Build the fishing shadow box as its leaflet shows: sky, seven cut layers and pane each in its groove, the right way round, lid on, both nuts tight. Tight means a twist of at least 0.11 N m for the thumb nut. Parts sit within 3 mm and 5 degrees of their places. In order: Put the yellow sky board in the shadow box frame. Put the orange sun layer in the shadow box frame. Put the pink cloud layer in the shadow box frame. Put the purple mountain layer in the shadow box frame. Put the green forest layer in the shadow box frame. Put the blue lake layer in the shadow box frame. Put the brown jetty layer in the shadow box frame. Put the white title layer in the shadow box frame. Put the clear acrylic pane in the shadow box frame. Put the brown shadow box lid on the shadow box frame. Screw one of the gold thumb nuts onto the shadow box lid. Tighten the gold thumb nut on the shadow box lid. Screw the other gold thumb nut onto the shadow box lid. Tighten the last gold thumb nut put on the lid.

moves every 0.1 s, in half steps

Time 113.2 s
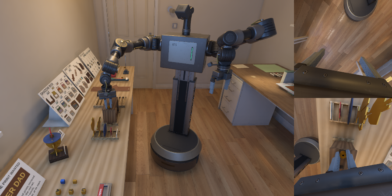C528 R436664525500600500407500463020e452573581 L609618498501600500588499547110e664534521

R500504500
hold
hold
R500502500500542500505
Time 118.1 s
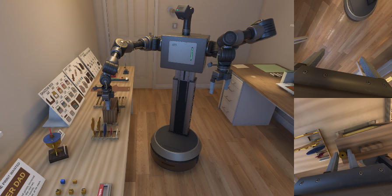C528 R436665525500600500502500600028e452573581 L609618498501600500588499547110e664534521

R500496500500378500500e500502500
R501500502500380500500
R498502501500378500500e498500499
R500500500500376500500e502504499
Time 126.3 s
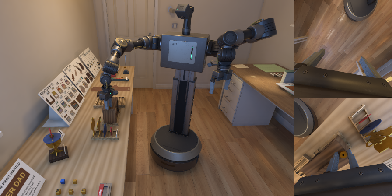C528 R436665525500600500459500409028e452572581 L609618498501600500588499547110e664533521

R500502500500508500488
R500500500500522500500
R500500500500558500500
R500500500500594500500
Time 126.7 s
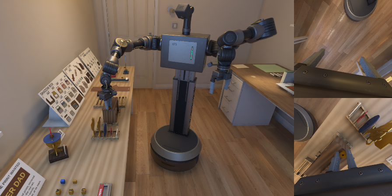C528 R436665525500600500445500417021e452573581 L609618498501600500588499547110e664533521

R500500500500618500500
R500500500500622500500
R500500500500622500494
R500500500500622500500e500512500
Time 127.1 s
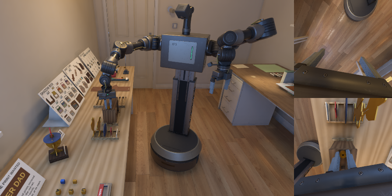C528 R436665525500600500401500483020e452577581 L609618498501600500588499547110e664533521

R500500500500622500500
R500500500500622500500e498502501
R500500500498624501500e497496503 Le499492498
R500500500498622501500e497494503
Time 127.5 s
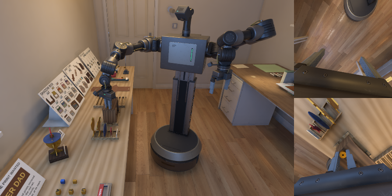C528 R436665525500600500421500561020e452578581 L609618498501600500588499547110e664535521

R500500500500624500500
R500500500500624500500e501502498
R502500499500624500500e500498500
R502500499500622500500e501496502
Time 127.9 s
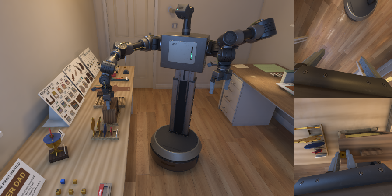C528 R436665525500600500483500598020e452578581 L609618498501600500588499547110e664534521

R500500500500622500500e500500500
R500500500500622500500e499502498
R500500500500624500500e500502500
R500500500500624500500e500500500
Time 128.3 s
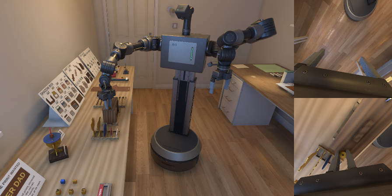C528 R436665525500600500569500572020e452578581 L609617498501600500588500547110e664534521

R500500500500624500500e500500500
R500500500500624500500e500500500
R500500500500622500500e500496500
R500502500500622500500e500498500
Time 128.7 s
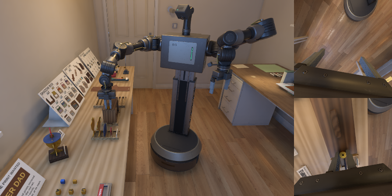C528 R436665525500600500600500497020e452578581 L609617498501600500588499547110e664534521

R500502500500622500500e500502500
R500502500500624500500
R500502500500624500500e501510502
R500502500500616500500
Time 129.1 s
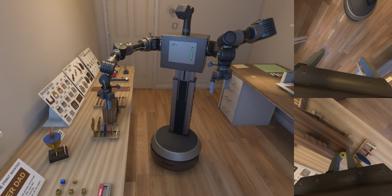C528 R436665525500600500565500424020e452579581 L609618498501600500588499547110e664534521

R500502500500578500500
hold
R500502500500506500500
hold
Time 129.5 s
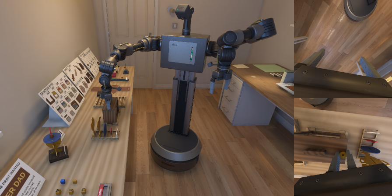C528 R436665525500600500535500406020e452580581 L609618498501600500588500547110e664534521

hold
R500502500500492500514
R500502500500478500508
R500502500500442500500
R500500500500404500500
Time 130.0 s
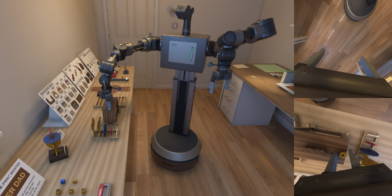C528 R436666525500600500550500414029e452580581 L609618498501600500588499547110e664534521

R500498500500382500500
R500498500500378500500
R500498500500378500500e502472499
R500498500500378500500
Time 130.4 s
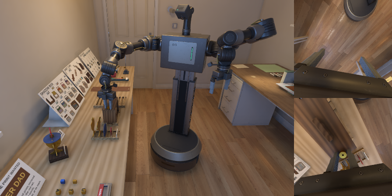C528 R436665525500600500598500478028e452576581 L609618498501600500588499547110e664534521

R501500502500378500500
R501500502500378500500e496494501
R500500500500378500500
R498500501500378500500e500502500
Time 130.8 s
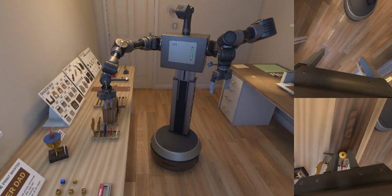C528 R436665525500600500582500557028e453573581 L609617498501600500588499547110e664533521

R500500500500376500500e496502501
R500498500500378500500
R500498500500376500500e502500499
R500500500500378500500e498504499
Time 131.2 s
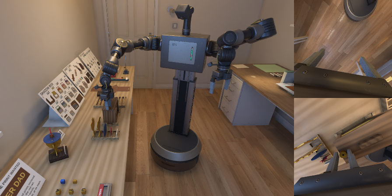C528 R436665525500600500512500599028e453573581 L609618498501600500588499547110e664533521

R501502502500378500500e494506502
R500500500500378500500
R500500500500376500500e500500500
R500498500500376500500e498502501
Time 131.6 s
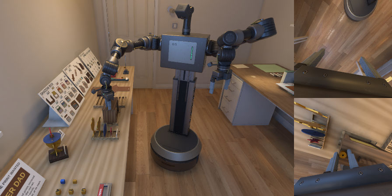C528 R436665525500600500435500576028e453573581 L609618498501600500588499547110e664533521

R500500500500376500500e498504501
R500498500500376500500e500500500
R500500500500376500500e500502500
R500498500500378500500e496502501
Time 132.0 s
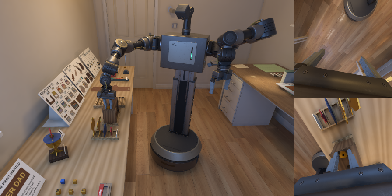C528 R436665525500600500400500503028e453574581 L609618498501600500588499547110e664534521

R500500500500376500500
R501500502500378500500e501500502
R500500500500378500500
R501500502500384500500e499498502
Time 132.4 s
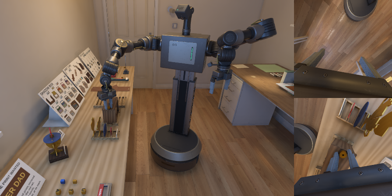C528 R436665525500600500431500428028e452573581 L609618498501600500588499547110e664534521

R500498500500422500500
hold
R500500500
hold
hold
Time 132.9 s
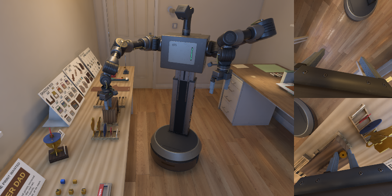C528 R436665525500600500459500409028e452573581 L609618498501600500588499547110e664534521

R500500500500508500488
R500500500500520500500
R500500500500558500500
R500500500500594500500
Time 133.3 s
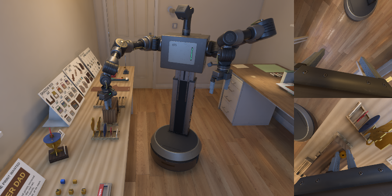C528 R436665525500600500445500417020e452574581 L609618498501600500588499547110e664534521

R500500500500618500500
R500500500500622500494
R500500500500622500500
R500500500500622500500e499510498
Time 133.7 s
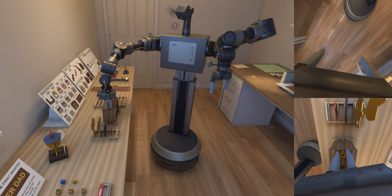C528 R436665525500600500401500483020e452578581 L609618498501600500588499547110e664534521

R501500502500622500500e500500500
R501500502498622501500e495496505
R500500500498622501500e497496503 Le501498498
R500500500500624500500
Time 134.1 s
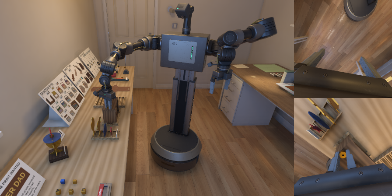C528 R436665525500600500421500561020e452578581 L609617498501600500588499547110e664533520

R500500500500624500500e500504500
R500500500500622500500e498496501
R500500500500622500500e499494498
R500500500500622500500
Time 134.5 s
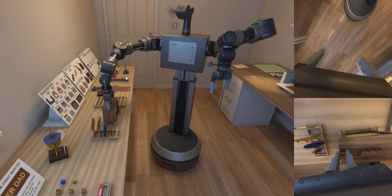C528 R436665525500600500492500600020e452578581 L609617498501600500588500547110e664534521

R500500500500624500500e499504498
R500502500500624500500e499500498
R500502500500624500500e499498498
R500502500500622500500e500500500
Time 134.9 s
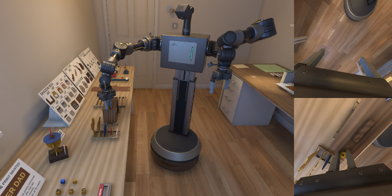C528 R436665525500600500569500572020e452579581 L609618498501600500588499547110e664534521

R500502500500622500500e498500499
R500502500500624500500e500502500
R500502500500622500500e500500500
R500502500500622500500
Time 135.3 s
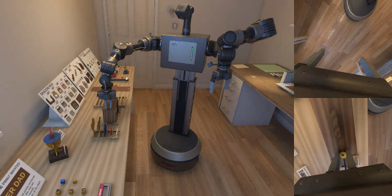C528 R436665525500600500600500507020e452579581 L609617498501600500588500547110e664534521

R500502500500622500500e498502499
R500502500500624500500e498498499
R500502500500622500500
R500502500500614500500
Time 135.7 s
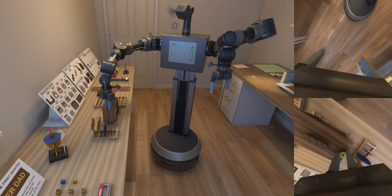C528 R436665525500600500564500424020e452579581 L609617498501600500588500547110e664534521

R500502500500576500500
hold
hold
R500502500500500500500
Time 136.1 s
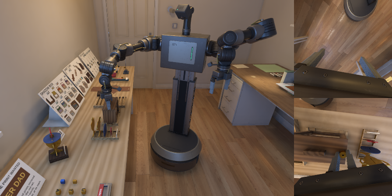C528 R436665525500600500535500406020e452581581 L609618498501600500588499547110e664534521

hold
R500502500500496500514
R500502500500488500508
R500502500500462500500
R500502500500422500500e501482502
